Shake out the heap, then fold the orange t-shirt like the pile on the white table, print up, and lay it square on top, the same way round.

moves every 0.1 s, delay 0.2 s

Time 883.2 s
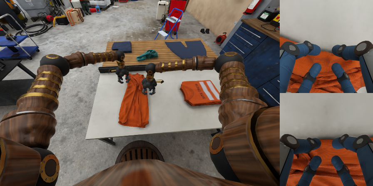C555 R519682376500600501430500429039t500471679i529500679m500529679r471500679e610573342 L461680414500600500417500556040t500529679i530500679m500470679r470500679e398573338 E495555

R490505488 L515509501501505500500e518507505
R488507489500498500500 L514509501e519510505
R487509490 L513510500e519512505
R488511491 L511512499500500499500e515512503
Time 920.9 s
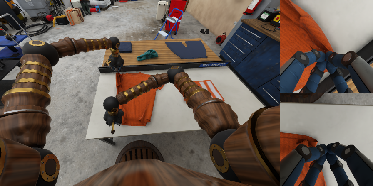C555 R452678304487599498423491563001t500491680i512501681m500511680r488501681e555600349 L444655423487599505401488489000t500509679i512496679m499489682r487496680e395556337 E495555

hold
Rm500492496 L501499499
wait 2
Rm501493496r507500496
hold
Ri492500496
Rt500504498m500493496
R502500500t500503498i493500496m500494496r506501496
R507500500500500499500t500495499i502500498m500502498r498501498e505495501
R512499500501500498500t500482501i514500499m500515499r485501499
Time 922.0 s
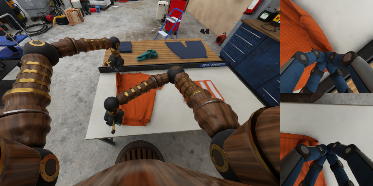C555 R453679304487599498423491563001t500491679i512501681m500511680r488501680e556600349 L445655423487599505401488489000t500509679i512496679m499489682r487496680e395556337 E495555

R514499500501500497500t500478500i521500499m500521499r479501499
R514500500500500497500i518500500
R514499501500500497500t500493499i510499500m500510500r491499500
R514499501501500497500t500499500i503499500m500503501
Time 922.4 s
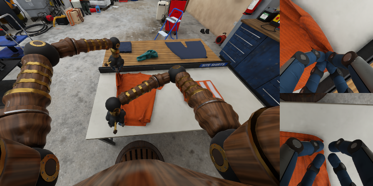C555 R457680305490600499422493563035t500472679i526501679m500526678r473502678e558598350 L445656423487599505401488489000t500509679i512496679m499489682r487496680e395557337 E495555

R514500500501500497500i500499500r500499500
R514501500500500497500t500501500i499500500m500499500r501500500
R514501499500500497500
R515502498500500497500t500501500i499500500r501500500e504495501
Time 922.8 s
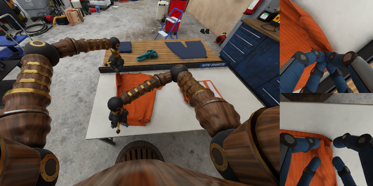C555 R463680305494600500422496563044t500469679i532500679m500532679r468501679e561598350 L445656423487599505401488489000t500509679i512496679m499489682r487496680e395557337 E495555

R515503498501500496500i499500500m500499500
R514503499
R508501499500500498500t500501500i499500500m500499500r501499500
Rm500499500
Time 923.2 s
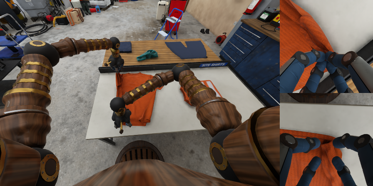C555 R469681305499600500422499563042t500469679i531500679m500531679r469501679e562596350 L445656423487599505401488489000t500509679i512496679m499489682r487496680e395557337 E495555

hold
hold
hold
hold
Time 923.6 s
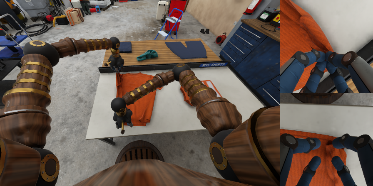C555 R471681305500600500422500563040t500470679i530500679m500530679r470500679e562596350 L445656423487599505401488489000t500509679i512496679m499489682r487496680e395557337 E495555

R500499499
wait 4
R500501499
R497505502
R493509504
R492511505
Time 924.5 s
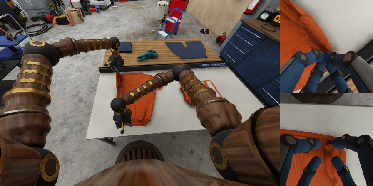C555 R470681305500600500422500563040t500470679i530500679m500530679r470500679e562596350 L445656423487599505401488489000t500509679i512496679m499489682r487496680e395557337 E495555

R494512504
R496512503
R497512501
R498514500
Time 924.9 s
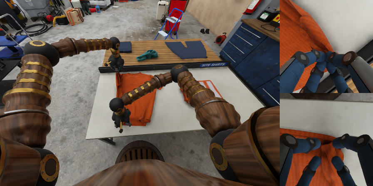C555 R467687308501600500422501563040t500470679i530500679m500530679r470500679e560599349 L445656423487599505401488489000t500509679i512496679m499489682r487496680e395557337 E495555

R499515500e500505498
R500512500
R500509499
R500505499
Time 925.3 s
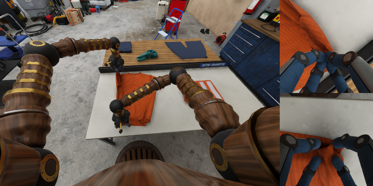C555 R466693308501600500422500563040t500470679i530500679m500530679r470500679e559602348 L445656423487599505401488489000t500509679i512496679m499489682r487496680e395557337 E495555

hold
hold
R501500499t500504500i495500500m500496500r504500500
hold
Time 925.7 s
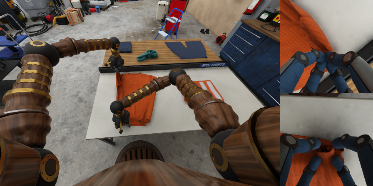C555 R466695308500600500422500563040t500470679i530500679m500530679r470500679e559603348 L445656423487599505401488489000t500509679i512496679m499489682r487496680e395557337 E495555

Rt500504500i495500500m500496500r504500500
Rt500504500i495500500m500495500r505500500
Rt500504500i495500500
Rt500504500i494500500m500495500r505500500
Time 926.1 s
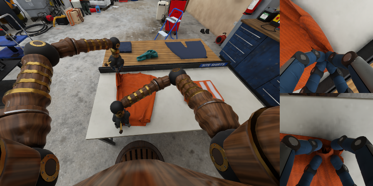C555 R466695308500600500422500563030t500476679i524500679m500525679r474500679e559603348 L445656423487599505401488489000t500509679i512496679m499489682r487496680e395557337 E495555

Rt500504500i494500500m500495500r505500500
Rt500504500i494500499m500495500r505500500
Rt500504500i494500499m500495500r505500500
Rt500504500i494500500m500495500r505500500
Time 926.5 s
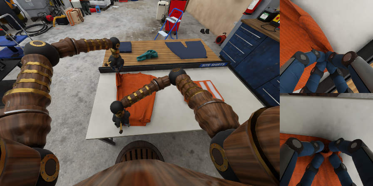C555 R466695308500600500422500563021t500480679i519500679m500521679r479500679e559603348 L445656423487599505401488489000t500509679i512496679m499489682r487496680e395557337 E495555

Rt500505500i495500500m500494500r506500500
Rt500505500i494500500m500493499r507500499
Rt500505500i493500499m500493499r507500499
Rt500506500i493500499m500492499r508500499
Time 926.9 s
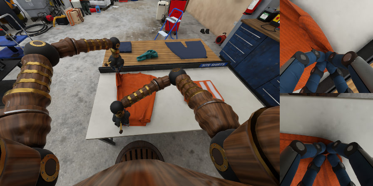C555 R466695308500600500422500563011t500485679i513500680m500516680r484500680e559603348 L445656423487599505401488489000t500509679i512496679m499489682r487496680e395557337 E495555

Rt500507499i490500500m500491498r509500498
Rt500509495i486500493m501486493r514500493
Rt500522487i466500480m501468480r532500480
Rt500532478i452500464m501455465r546499464
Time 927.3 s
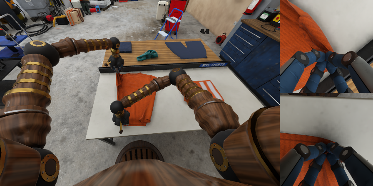C555 R466695308500600500422500563006t500488681i510500683m499513682r485501682e559603348 L445656423487599505401488489000t500509679i512496679m499489682r487496680e395557337 E495555

Rt500534475i449501459m500452460r549500459
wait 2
Rt500533476
R500498499
R498495498
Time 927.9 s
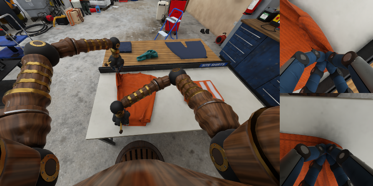C555 R466695308500600500422500563003t500489680i508499682m499512681r486501682e559603348 L445656423487599505401488489000t500509679i512496679m499489682r487496680e395557337 E495555

R496491497
R493486496
R490482495
R488479494e487491503
